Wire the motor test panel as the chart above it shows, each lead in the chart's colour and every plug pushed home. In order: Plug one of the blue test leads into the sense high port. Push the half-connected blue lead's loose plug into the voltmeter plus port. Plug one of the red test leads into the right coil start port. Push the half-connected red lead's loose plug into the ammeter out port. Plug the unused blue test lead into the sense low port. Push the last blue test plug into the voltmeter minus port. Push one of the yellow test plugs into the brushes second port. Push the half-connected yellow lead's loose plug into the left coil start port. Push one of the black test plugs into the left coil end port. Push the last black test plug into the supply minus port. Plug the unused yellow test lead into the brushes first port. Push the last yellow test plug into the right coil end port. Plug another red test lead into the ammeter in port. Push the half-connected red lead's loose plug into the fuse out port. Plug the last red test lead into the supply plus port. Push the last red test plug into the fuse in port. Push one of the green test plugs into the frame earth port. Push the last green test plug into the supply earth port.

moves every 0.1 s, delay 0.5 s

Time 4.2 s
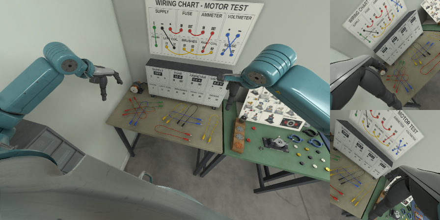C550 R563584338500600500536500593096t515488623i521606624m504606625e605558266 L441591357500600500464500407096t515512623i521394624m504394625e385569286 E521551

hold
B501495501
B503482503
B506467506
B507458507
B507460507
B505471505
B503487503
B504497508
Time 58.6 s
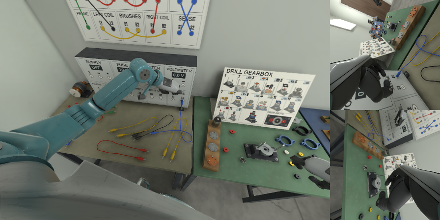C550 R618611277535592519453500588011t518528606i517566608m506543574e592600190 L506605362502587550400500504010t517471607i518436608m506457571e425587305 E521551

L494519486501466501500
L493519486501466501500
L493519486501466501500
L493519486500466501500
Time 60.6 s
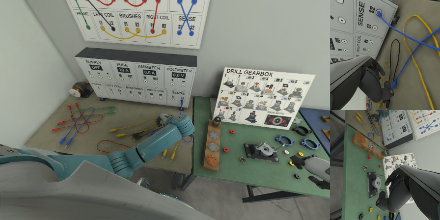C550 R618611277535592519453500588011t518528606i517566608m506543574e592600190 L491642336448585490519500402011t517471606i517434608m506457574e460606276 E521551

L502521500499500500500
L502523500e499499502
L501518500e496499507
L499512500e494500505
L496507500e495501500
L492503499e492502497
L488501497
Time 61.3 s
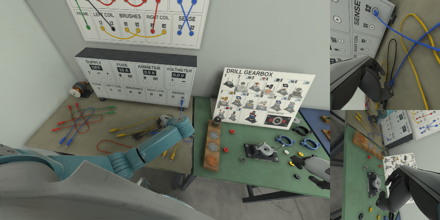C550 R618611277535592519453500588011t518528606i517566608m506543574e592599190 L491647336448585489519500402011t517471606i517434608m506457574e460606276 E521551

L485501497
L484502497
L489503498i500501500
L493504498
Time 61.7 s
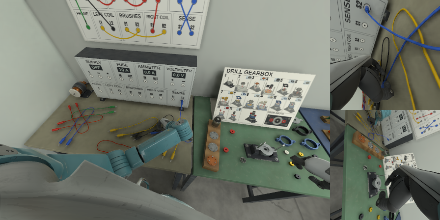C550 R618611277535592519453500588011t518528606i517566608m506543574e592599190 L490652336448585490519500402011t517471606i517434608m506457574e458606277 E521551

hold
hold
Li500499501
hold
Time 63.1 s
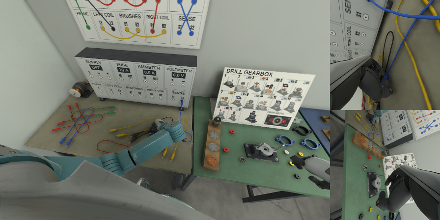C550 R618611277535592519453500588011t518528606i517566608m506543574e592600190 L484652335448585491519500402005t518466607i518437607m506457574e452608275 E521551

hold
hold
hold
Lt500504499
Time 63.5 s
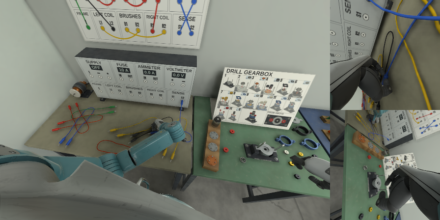C550 R618611277535592519453500588011t518528606i517566608m506543574e592600190 L484652335448585491519500402003t518464607i518437607m506457574e452608275 E521551

Lt500500498i500504499m500500499
Lt501495496i501507497m500500497
Lt501491495i502510496
Lt500503501i500499501m500500501
Lt500499500i500503500m500500501
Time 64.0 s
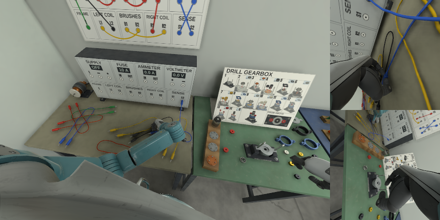C550 R618611277535592519453500588011t518528606i517566608m506543574e592600190 L484652335448585491519500402001t518463607i518436607m506457574e452608275 E521551

Lt501494498i501507498m500500497
Lt501492496i501509497m500500497
Lt501492496m500500497
Lm500500497
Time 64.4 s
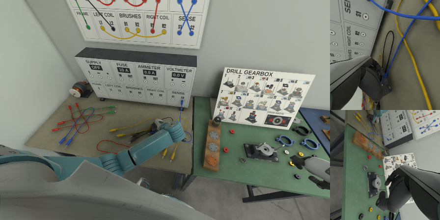C550 R618611277535592519453500588011t518528606i517566608m506543574e592599190 L484652335448585490519500402000t518463605i518438606m506457572e452608275 E521551

Lm500500497
Lm500500497
L500501498m500500497
L500497498
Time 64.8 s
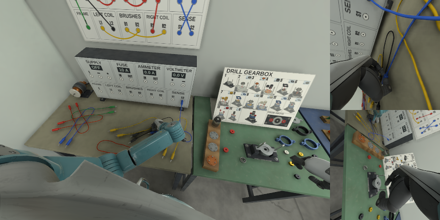C550 R618611277535592519453500588011t518528606i517566608m506543574e592599190 L484652335448585490519500402000t518463605i518439606m506457570e452608275 E521551

L500490499t501491495i502509496m500499498
L501483500
L504477501
L506474501m500499498
L505477501
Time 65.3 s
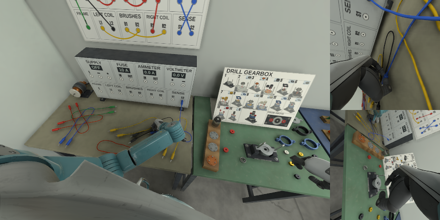C550 R618611277535592519453500588011t518528606i517566608m506543574e592599190 L484652335448585490519500402000t518463605i518439607m507457565e452608275 E521551

L504484501
L502492501
hold
hold
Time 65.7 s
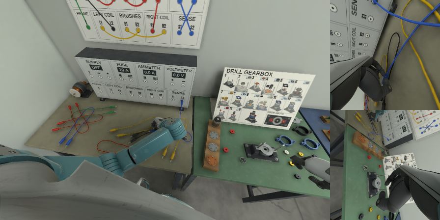C550 R618611277535592519453500588011t518528606i517566608m506543574e592599190 L485644335448585490519500402001t518463606i519439607m507456564e453607277 E521551

L500500500
L501499500
L502497502500505500500
L504494504500511500500
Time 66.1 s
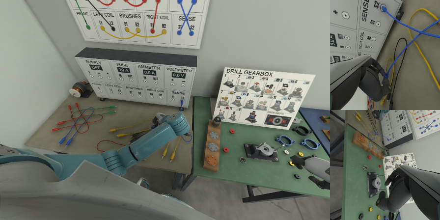C550 R618611277535592519453500588011t518528606i517566608m506543574e592599190 L486638335448585490519499402001t518463606i519439607m507455562e454607278 E521551

L506489507500519500500
L508485510500526499500e477498510
L510482512500531499500e472496512
L511480512500533499500e472494513
L511480512500534499500
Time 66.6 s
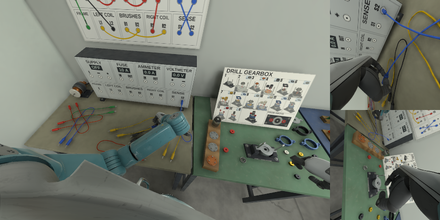C550 R618611277535592519453500588011t518528606i517566608m506543574e592599190 L487637336448585494511500401001t518463606i519439607m507455562e453607278 E521551

L511480512500534499500
L511480513500533499500
L511480513499533499500
L510480513499533500500
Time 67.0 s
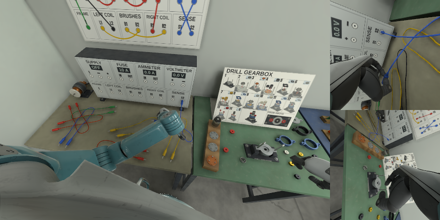C550 R618611277535592519453500588011t518528606i517566608m506543574e592600190 L491630342450585516469500405001t518463606i519439607m507455562e443605283 E521551

L510480513499534500500
L511480513499534499500
L510480513499533499500
L510481514499533499500
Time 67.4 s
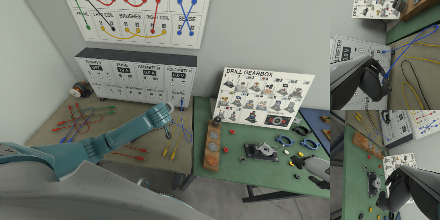C550 R618611277535592519453500588011t518528606i517566608m506543574e592600190 L497621348465586537427500432001t518463606i519439607m507455562e431600290 E521551

L511482516499531500500
L510486522499525500500
L509490528499518499500
L508495532499510499500
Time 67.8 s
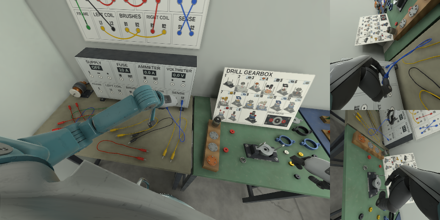C550 R618611277535592519453500588011t518528606i517566608m506543574e592600190 L502612354487586549403499475001t518463606i519439607m507455562e422591300 E521551

L507499532
L505501525500501500500
L502501515
L501501507
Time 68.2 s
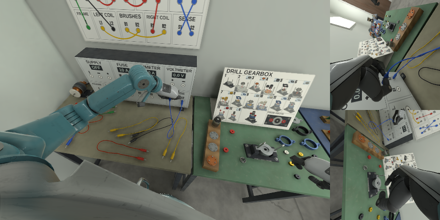C550 R618611277535592519453500588011t518528606i517566608m506543574e592600190 L507606363506587550401500512001t518463606i519439607m507455562e421581309 E521551

hold
hold
hold
hold
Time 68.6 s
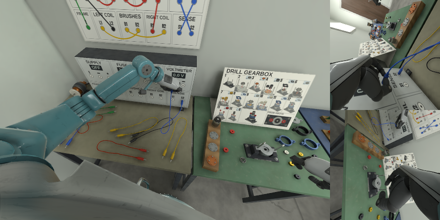C550 R618611277535592519453500588011t518528606i517566608m506543574e592600190 L509606373508587549401500515001t518463606i519439607m507455562e427578313 E521551

hold
hold
hold
hold
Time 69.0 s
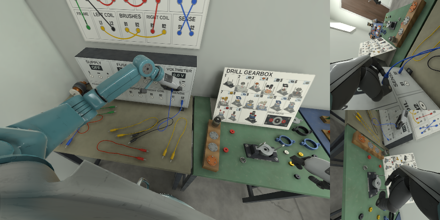C550 R618611277535592519453500588011t518528606i517566608m506543574e592600190 L509606374508587549401500515001t518463606i519439607m507455562e428578314 E521551

hold
hold
L499500501
L499500502500501500500
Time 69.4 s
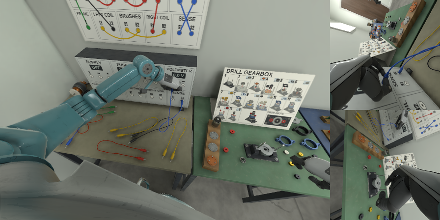C550 R618611277535592519453500588011t518528606i517566608m506543574e592600190 L509606374508587549401500515001t518463606i519439607m507455562e428578314 E521551

L499500504
L499500504
L499500504501500500500
L500500505
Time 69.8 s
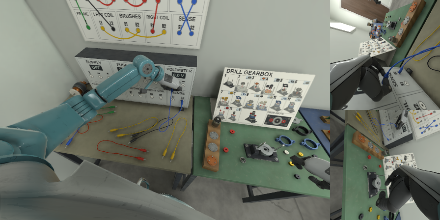C550 R618611277535592519453500588011t518528606i517566608m506543574e592600190 L509606374508587549401500515001t518463606i519439607m507455562e428578314 E521551

L501500505
L502500505
L501500505
hold
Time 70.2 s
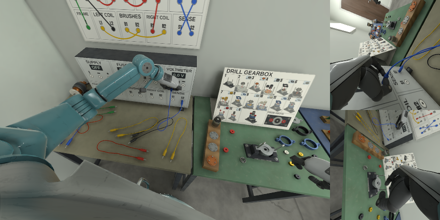C550 R618611277535592519453500588011t518528606i517566608m506543574e592600190 L509606376508586550401500516001t518463606i519439607m507455562e428578314 E521551

hold
hold
L501499503t501486492i502513493m500500501
L501499505500502500500t503478485i504520487
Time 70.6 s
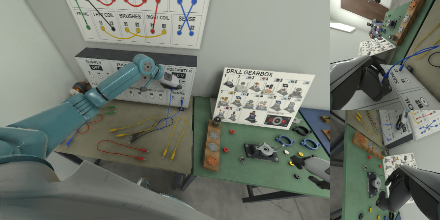C550 R618611277535592519453500588011t518528606i517566608m506543574e592600190 L509606378508586550401500516001t519463606i519439607m507455562e429577315 E521551

L501499507500503500500t503476483i504522485
L501499509500503500500
L501500509500503500500t502479485i504519487
L501501506500503500500t502481487i504517490
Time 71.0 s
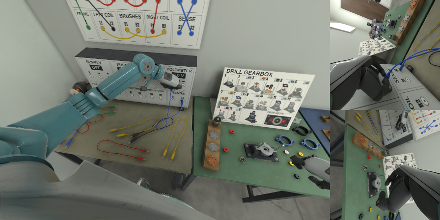C550 R618611277535592519453500588011t518528606i517566608m506543574e592600190 L509606378508586550401500516001t519463605i519440607m507455562e430577315 E521551

L500500505500503500500t498505503i499497504m500501505
L500500503t498500502i500502503m500502511
Lt498500502
Lt499498499i500502499
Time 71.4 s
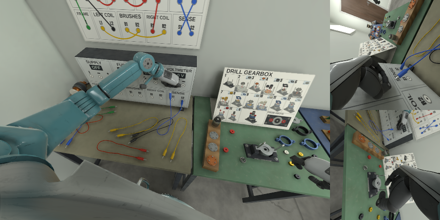C550 R618611277535592519453500588011t518528606i517566608m506543574e592599190 L509606381510586549402500521000t520457603i519446604m507455563e431576316 E521551

Lt502487492i503512492m500499499
Lt502486491i503513491m500500497
Lt502490495i502508496m500500497
Lt501495497i501504498m500500498
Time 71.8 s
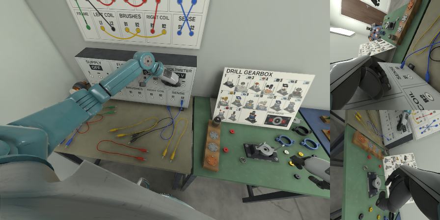C550 R618611277535592519453500588011t518528606i517566608m506543574e592600190 L509606382512586549403500523000t518458606i519446608m507457572e433575317 E521551

L499499495t500498498i499502499
L498496486t499506500i497496500m500500501
L496499479501498500500t500514500i499488501m500500504
L495506475501494500500t500515502i498486501
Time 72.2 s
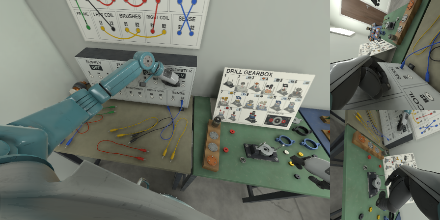C550 R618611277535592519453500588011t518528606i517566608m506543574e592600190 L509606382512586549403500523000t518457606i521448607m507457571e433575317 E521551

L497521481503487499500t500510502i499490501
L499538492505480499500t500504500i499496500
L500551502506476500500
L501556507506474500500t500500499i500501500
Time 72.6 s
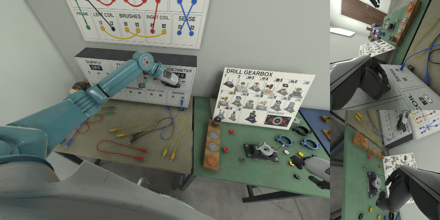C550 R618611277535592519453500588011t518528606i517566608m506543574e592600190 L508605377511586550402500522000t517463606i519443607m507457572e429576315 E521551

L501555510506477500500
L500550510505483501500t500499500
L499539509503490501500
L498526506
